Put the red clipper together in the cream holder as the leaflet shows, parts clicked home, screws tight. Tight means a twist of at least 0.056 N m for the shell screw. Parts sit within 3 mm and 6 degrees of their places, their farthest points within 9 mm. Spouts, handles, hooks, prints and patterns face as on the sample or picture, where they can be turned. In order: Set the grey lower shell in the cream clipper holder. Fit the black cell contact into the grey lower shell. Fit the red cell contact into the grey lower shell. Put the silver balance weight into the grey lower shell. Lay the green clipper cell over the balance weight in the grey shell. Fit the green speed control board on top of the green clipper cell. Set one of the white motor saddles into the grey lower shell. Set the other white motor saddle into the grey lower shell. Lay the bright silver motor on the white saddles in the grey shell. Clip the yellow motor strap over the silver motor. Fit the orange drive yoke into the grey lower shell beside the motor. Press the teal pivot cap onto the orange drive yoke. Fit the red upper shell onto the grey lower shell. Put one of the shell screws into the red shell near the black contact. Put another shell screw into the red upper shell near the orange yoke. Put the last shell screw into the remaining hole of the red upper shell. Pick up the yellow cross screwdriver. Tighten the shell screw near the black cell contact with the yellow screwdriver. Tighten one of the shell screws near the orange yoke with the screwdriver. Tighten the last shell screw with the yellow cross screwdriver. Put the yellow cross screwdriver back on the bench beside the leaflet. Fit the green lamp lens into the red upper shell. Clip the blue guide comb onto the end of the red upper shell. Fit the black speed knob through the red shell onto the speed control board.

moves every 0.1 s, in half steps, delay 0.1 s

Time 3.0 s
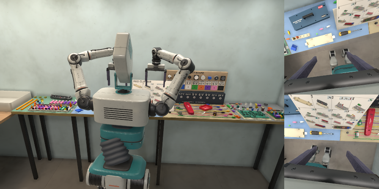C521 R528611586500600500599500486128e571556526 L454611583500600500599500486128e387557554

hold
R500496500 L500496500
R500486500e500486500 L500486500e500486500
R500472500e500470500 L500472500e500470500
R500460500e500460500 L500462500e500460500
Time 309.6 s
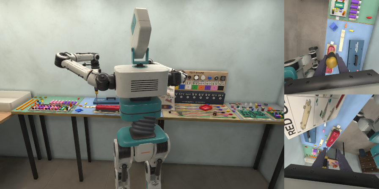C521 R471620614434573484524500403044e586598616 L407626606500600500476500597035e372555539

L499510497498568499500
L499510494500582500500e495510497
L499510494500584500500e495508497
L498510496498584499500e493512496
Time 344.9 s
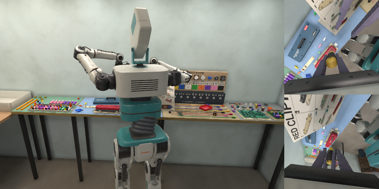C521 R481617614434573484524500403044e594597613 L455626607500600499567500426035e393547567

L497510505502580501500e493520507
L497510505502580501500e493520507
L497510505501580498500e492520504
L498510506501580498500e494520506
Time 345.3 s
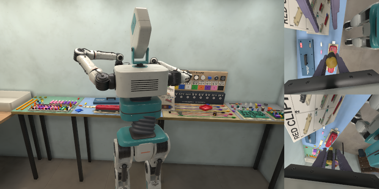C521 R481617614434573484524500403044e594597613 L455626608500600499515500401035e392551568

L499510504502580501500e496520507
L501510506502580501500e497520508
L501510506500580500500e496518507
L501510506501580498500e497516505
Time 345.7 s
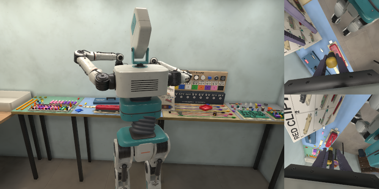C521 R481617614434573484524500403044e594597613 L455626609499600499457499410035e391554569

L502510504501580498500
L502510504503578499500
L502510504501580498500
L502510504501580498500e497518505
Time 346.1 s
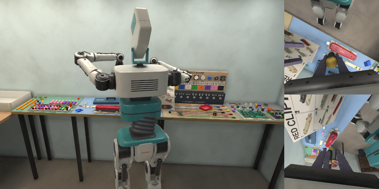C521 R481617614434573484524500403044e594597613 L455626609499600500414499450035e391557571

L503510502501580498500e498512503
L504510501503580499500e498514503
L503510499501574498500e498516503
L502510501501546498500
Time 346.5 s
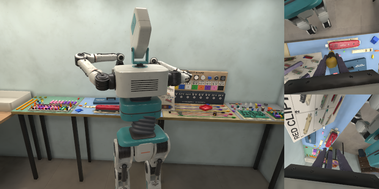C521 R481617614434573484524500403044e594597613 L456626609499600500400499506035e391560572

hold
L499510502501504498500
hold
hold
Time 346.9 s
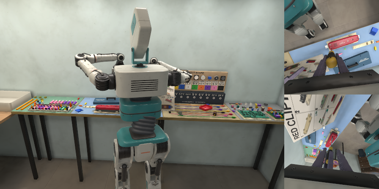C521 R481617614434573484524500403044e594597613 L456626609500600500402500520035e391561572

L499500502501496498500
L499490502501486498500
L499488502502460501500
L497494501502436501500
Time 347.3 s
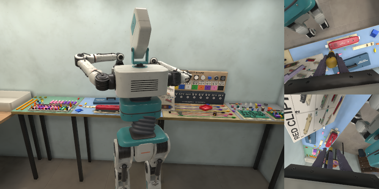C521 R481617614434573484524500403044e594597613 L456625610500600500401500510035e391560572

L497498498500426500500e500484493
L496500499500424500500
L496498499500424500500
L497498498500424500500e500484493
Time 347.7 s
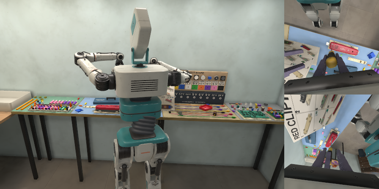C521 R481617614434573484524500403044e594597613 L455625609500600500410500456035e391558571

L498500496500422500500
L498500496500422500500
L498500496500424500500e502484494
L499498497500424500500
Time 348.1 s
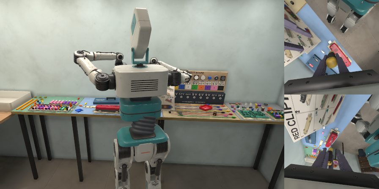C521 R481617614434573484524500403044e594597613 L455625609500600500451500413035e391555569

L499498497500424500500
L498500496500424500500e503484492
L499500497500424500500
L501498496500424500500e507480493
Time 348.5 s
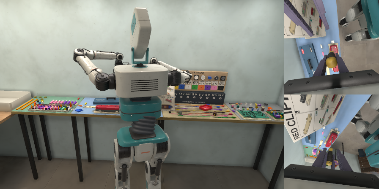C521 R481617614434573484524500403044e594597613 L454625608500600500507500400035e391551568

L502498497500424500500
L502500497500422500500
L502500497500422500500e506482494
L502500497500424500500
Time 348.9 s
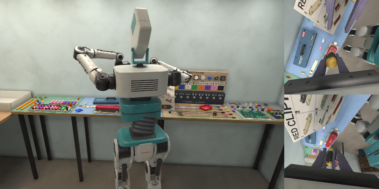C521 R481617614434573484524500403044e594597613 L455625607500600500555500417035e392548567

L502498497500424500500e510478492
L504498498500424500500
L504498498500424500500
L503500499500424500500e512480493
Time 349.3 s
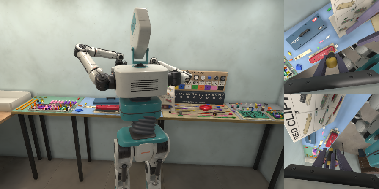C521 R481617614434573484524500403044e594597613 L455625607499600500595500468035e394543565

L503500499500424500500
L504498501501422498500
L504498501501422498500e514476493
L504500501500424500500
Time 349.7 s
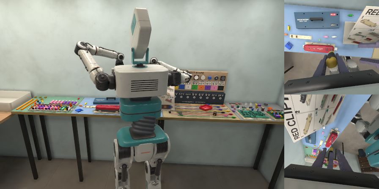C521 R481617614434573484524500403044e594597613 L456625607500600500596500527035e397539564

L504500501500424500500
L503498502500424500500e520478492
L501498503500424500500
L502498504500424500500
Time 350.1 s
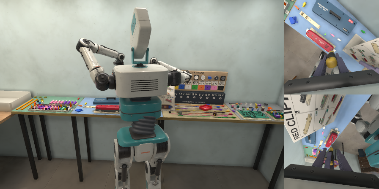C521 R481617614434573484524500403044e594597613 L457625607500600500566500576035e401534562

L502500504500424500500
L502500504500428500500e510490499
L502504501502456501500
L500510500
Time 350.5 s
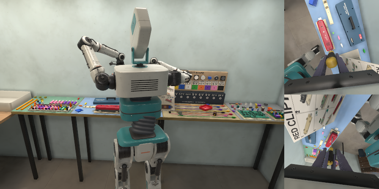C521 R481617614434573484524500403044e594597613 L457625608500600500517500598035e404530562

L500512500500498500500
L500510500500506500500
L498510499500534500500
L497510498501564498500
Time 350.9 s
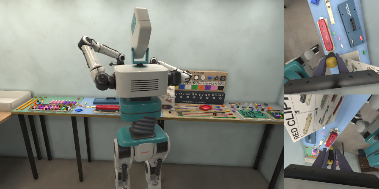C521 R481617614434573484524500403044e594597613 L457626608499600500516500599035e405531562

L497510498499576497500
L497510498500578500500
L497510498500580500500e481524507
L495510497500580500500e482524505
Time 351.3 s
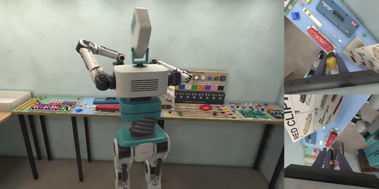C521 R481617614434573484524500403044e594597613 L457626607499600500569500573035e400536564

L494510498500580500500e482524505
L496510499500580500500e483524508
L494510501500580500500e483524508
L494510501500580500500e486524507
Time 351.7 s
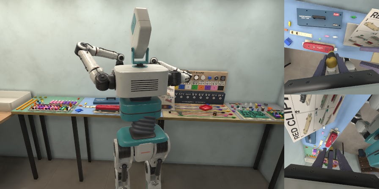C521 R481617614434573484524500403044e594597613 L456626607500600500598500521035e397540565

L494510501500580500500e487524506
L494510501500580500500e487524506
L493510503500578500500e487524506
L495510504500578500500e489522505
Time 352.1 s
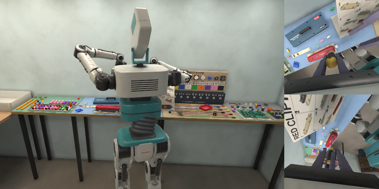C521 R481617614434573484524500403044e594597613 L455626607500600500593500463035e394545566

L495510504500580500500e491522506
L495510504500580500500e491520506
L495510504500580500500e491520506
L497510505502580501500e493522507
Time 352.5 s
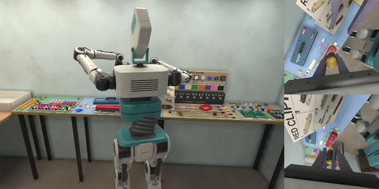C521 R481617614434573484524500403044e594597613 L455626607500600499556499417035e392549567

L498510503502580501500e494520506
L497510505500580500500e494518506
L498510506500580500500e494518506
L499510504503578499500e497516505
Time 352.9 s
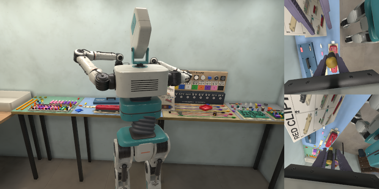C521 R481617614434573484524500403044e594597613 L455626608500600499499499400035e391553569

L499510504503578499500
L501510506500580500500
L501510506500580500500
L502510504503580499500e497518505
